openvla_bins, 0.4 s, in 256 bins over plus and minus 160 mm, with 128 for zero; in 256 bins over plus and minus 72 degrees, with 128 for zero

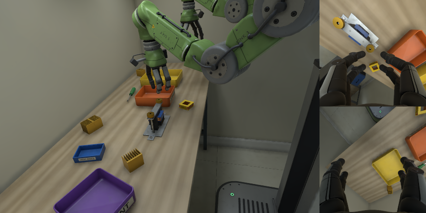R 161 -352 1019, 11 87 48, -77 38 -51, 126, tips 18 -74 147, 18 74 147, -18 74 147, -18 -74 147. L 0 -78 750, 17 84 51, -40 -41 82, 34, tips 18 25 146, 18 -25 146, -18 -25 146, -18 25 146. Base. Camera 435, -11 -87 -49

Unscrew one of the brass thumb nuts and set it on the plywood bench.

128 128 128 128 128 128 255 128 128 128 128 128 128 128 128 128 128 128 128 136 150 131 131 150 140 69 128 128 128 128 128 128 128 128 128 128 128 128 128 128 128
